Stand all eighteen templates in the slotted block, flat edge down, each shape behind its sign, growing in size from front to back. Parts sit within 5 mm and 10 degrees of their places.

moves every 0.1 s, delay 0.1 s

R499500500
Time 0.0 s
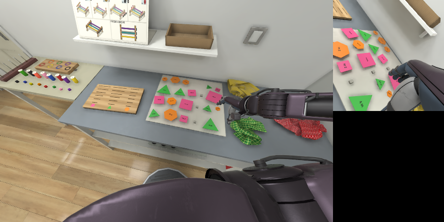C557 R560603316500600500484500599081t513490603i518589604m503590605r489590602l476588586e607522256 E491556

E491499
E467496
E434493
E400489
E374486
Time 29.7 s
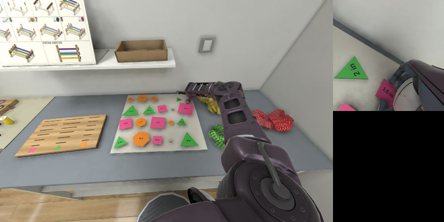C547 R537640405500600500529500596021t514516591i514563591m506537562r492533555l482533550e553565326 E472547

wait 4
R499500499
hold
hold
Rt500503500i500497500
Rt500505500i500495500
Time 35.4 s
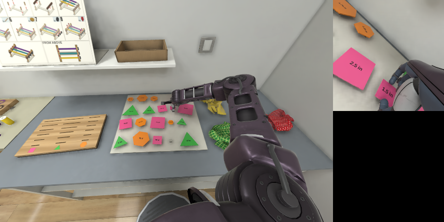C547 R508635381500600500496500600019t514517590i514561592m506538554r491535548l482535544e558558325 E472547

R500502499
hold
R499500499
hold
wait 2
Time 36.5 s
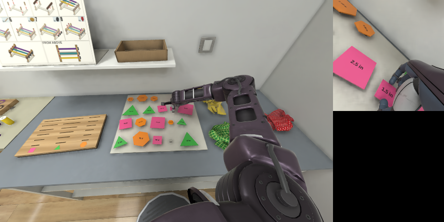C547 R508636381500600500496500600020t515517591i514561592m506538554r491535548l482535544e558558325 E472547

R500498498m500499504r500498502l500500502
R500495498m500499506r500499505l501498504
R500491499m500499506l500499503
R500484499i499500500r500500503
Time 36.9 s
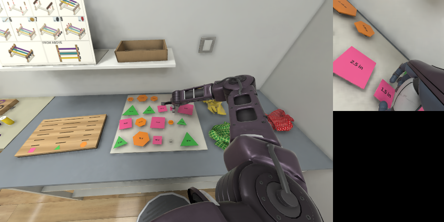C547 R508636381500600500496500600024t514514591i514565592m506537558r491534550l482534546e558558325 E472547

R499480499r500500502l500500501
R499484499m500500501l500500501
Rr500500502
Rl501500501
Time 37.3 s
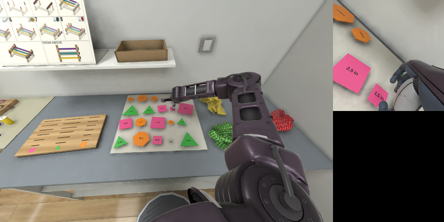C547 R508629381500600500496500600024t514514591i513565592m506536562r491534554l481534548e560555324 E472547

hold
Rr500500501
Rl500500501
R500499499t499499500
R501498502500503500500
R503497506500506500500l500499501
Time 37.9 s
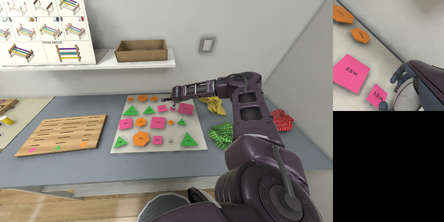C547 R508629381500600500496500600024t513514591i513565592m506536562r491534556l482534550e560555324 E472547

R505496511500510500500
R507495516501513500500
R509494520501516500500
R510494522500518500500
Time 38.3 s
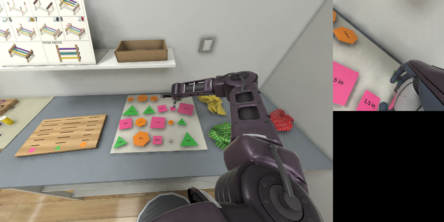C547 R510628386500600500511500599025t513513591i513565592m506536562r491534556l482533550e558555325 E472547

R510496523500519500500
R510499523500520499500
R510502523500520499500
R510505522500519500500
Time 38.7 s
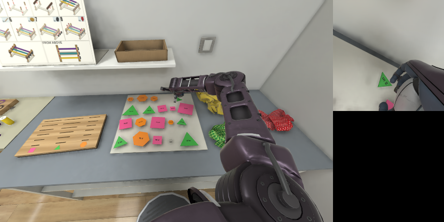C547 R515627396500600500537500593025t513513591i513565592m506536562r491534556l482533550e550556327 E472547

R510507521501517500500
R509508518501515500500
R506508513501511499500
R504507508501508499500
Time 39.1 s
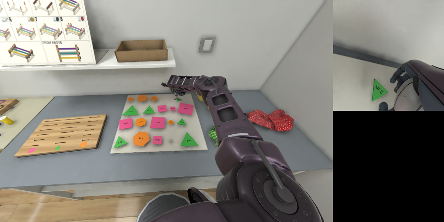C547 R518630404499600500557501582025t513513591i513565592m506536562r491534556l482533550e539562329 E472547

hold
hold
hold
R500503499500500500500
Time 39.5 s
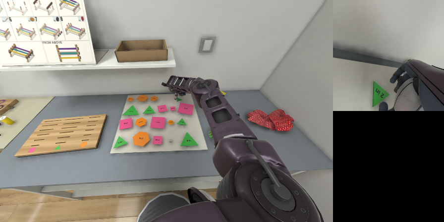C547 R519632406500600500561500580025t513513591i513565592m506536562r491534556l482533550e534565329 E472547

R499507499
R499510499
R499510499
R499510499
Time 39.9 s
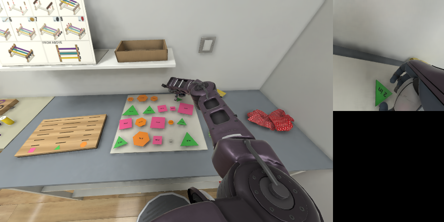C547 R519635406500600500561500580025t513513591i513565592m506536562r491534556l482533550e533567329 E472547

R499509499
R500505499
hold
hold
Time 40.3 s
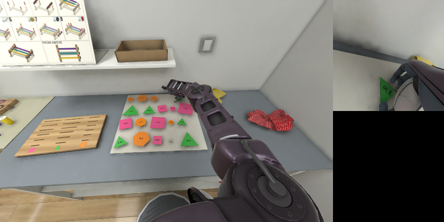C547 R519638406500600500561500580025t513513591i513565592m506536562r491534556l482533550e530570328 E472547

R500500498
R499501498
R499503498
R500503498
R500503498
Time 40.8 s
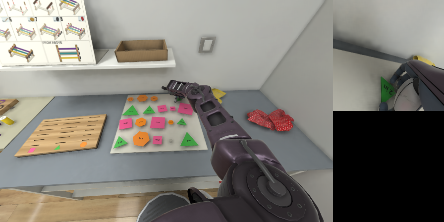C547 R519639406500600500561500580025t513513591i513565592m506536562r491534556l482533550e530570328 E472547

R500502499
R500499499i500501500
hold
hold
